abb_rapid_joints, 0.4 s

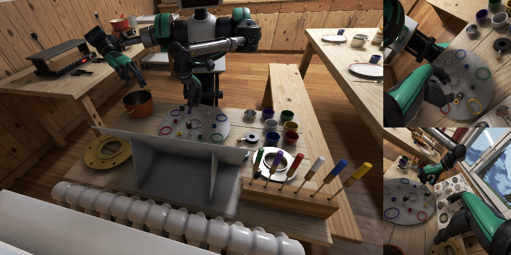R joints 79 76 -42 107 113 -65 -28, 544 -251 945, 14 21 -97, 55 79 25, 96, tips 15 -12 123, 23 106 124, 6 106 125, -10 40 67, -21 39 60. L joints 114 1 -88 54 105 -110 -145, 578 -18 858, 30 -11 -95, 89 -33 32, 29, tips 15 -25 124, 23 -69 125, 6 -69 125, -10 -40 66, -21 -39 60. Torso joints 116. Base. Camera 1156 61 1261, -73 -12 -67, -9 99 -7
T_ROB_R: MoveAbsJ [78.9,75.9,-42.1,106.7,112.9,-64.6,-28.4], vmax, fine, tool0;
T_ROB_R: g_MoveTo 96.0;
T_ROB_R: Set_thumb [15.1,-12.3,123.0];
T_ROB_R: Set_index [23.3,105.6,124.3];
T_ROB_R: Set_middle [6.2,106.3,125.3];
T_ROB_R: Set_ring [-10.0,40.2,66.5];
T_ROB_R: Set_little [-21.0,38.7,59.9];
T_ROB_L: MoveAbsJ [113.8,1.2,-88.5,53.8,104.5,-110.4,-145.0], vmax, fine, tool0;
T_ROB_L: g_MoveTo 29.2;
T_ROB_L: Set_thumb [15.4,-24.9,124.3];
T_ROB_L: Set_index [23.4,-68.8,125.0];
T_ROB_L: Set_middle [6.1,-69.4,124.9];
T_ROB_L: Set_ring [-9.8,-39.7,65.5];
T_ROB_L: Set_little [-21.5,-39.1,59.7];
Set_torso [115.9];
Set_base [0.0,0.0,0.0];

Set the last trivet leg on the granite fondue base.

T_ROB_R: Set_thumb [14.9,-12.0,123.1];
T_ROB_R: Set_index [23.1,105.6,124.3];
T_ROB_R: Set_middle [5.9,106.3,125.3];
T_ROB_R: Set_ring [-10.1,40.4,66.4];
T_ROB_R: Set_little [-20.7,38.6,60.0];
T_ROB_L: MoveAbsJ [111.8,6.3,-85.9,48.8,107.1,-110.8,-129.5], vmax, fine, tool0;
T_ROB_L: g_MoveTo 27.5;
T_ROB_L: Set_thumb [15.4,-25.1,123.9];
T_ROB_L: Set_index [23.4,-67.8,125.0];
T_ROB_L: Set_middle [6.1,-68.0,124.9];
T_ROB_L: Set_ring [-9.8,-40.3,66.5];
T_ROB_L: Set_little [-21.2,-39.2,60.0];
